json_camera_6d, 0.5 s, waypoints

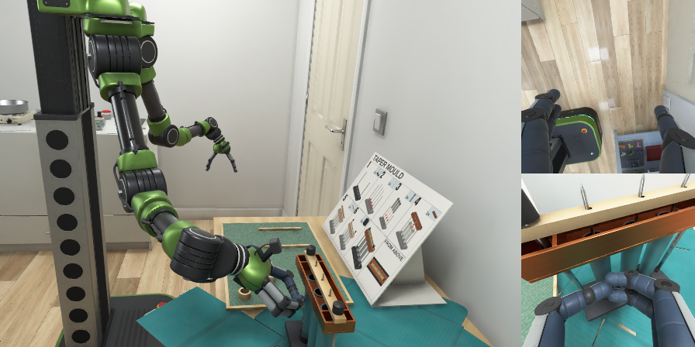R 78 253 756, 80 60 4, -19 31 -93, 0, tips 0 -4 129, 12 6 130, -12 6 130. L -206 -26 2057, -4 94 33, 99 8 -9, 126, tips 0 75 145, 12 -74 147, -12 -74 147. Base. Camera 1407, 5 -94 -33
{"right": {"position": [0.078, 0.253, 0.756], "rotation": [0.573, -0.735, -0.363, -0.191, 0.311, -0.931], "gripper": 0.000, "thumb": [0.000, -0.004, 0.129], "index": [0.012, 0.006, 0.130], "middle": [-0.012, 0.006, 0.130]}, "left": {"position": [-0.206, -0.026, 2.057], "rotation": [0.114, -0.327, 0.938, 0.993, 0.079, -0.093], "gripper": 0.126, "thumb": [0.000, 0.075, 0.145], "index": [0.012, -0.074, 0.147], "middle": [-0.012, -0.074, 0.147]}, "base": [0.000, 0.000, 0.000]}

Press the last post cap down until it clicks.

{"right": {"position": [0.034, 0.184, 0.782], "rotation": [0.615, -0.619, -0.489, -0.516, 0.153, -0.843], "gripper": 0.025, "thumb": [0.000, -0.022, 0.130], "index": [0.012, 0.020, 0.131], "middle": [-0.012, 0.020, 0.131]}, "left": {"position": [-0.206, -0.026, 2.057], "rotation": [0.114, -0.327, 0.938, 0.993, 0.079, -0.093], "gripper": 0.126, "thumb": [0.000, 0.075, 0.145], "index": [0.012, -0.074, 0.147], "middle": [-0.012, -0.074, 0.147]}, "base": [0.000, 0.000, 0.000]}
